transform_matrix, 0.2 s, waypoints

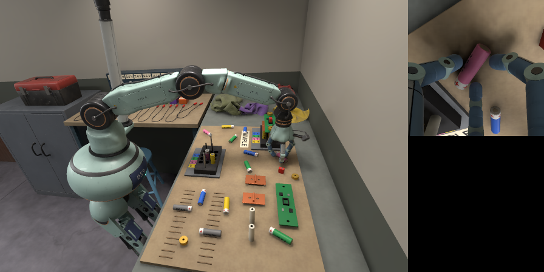R 673 107 881, 0 0 -100, -85 -53 -1, 38, tips 0 -27 146, 23 13 146, -24 13 146. Base. Camera 570 -714 1455, -22 84 -50, 97 20 -9
matrix: 0.534 -0.845 0.004 0.673 -0.845 -0.534 0.005 0.107 -0.002 -0.006 -1.000 0.881; gripper: 0.038; thumb: 0.000 -0.027 0.146; index: 0.023 0.013 0.146; middle: -0.024 0.013 0.146
base: 0.000 0.000 0.000

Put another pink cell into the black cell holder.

matrix: 0.537 -0.844 0.005 0.673 -0.844 -0.537 0.005 0.107 -0.001 -0.007 -1.000 0.878; gripper: 0.029; thumb: 0.000 -0.022 0.146; index: 0.019 0.011 0.146; middle: -0.020 0.011 0.146
base: -0.001 0.000 0.000
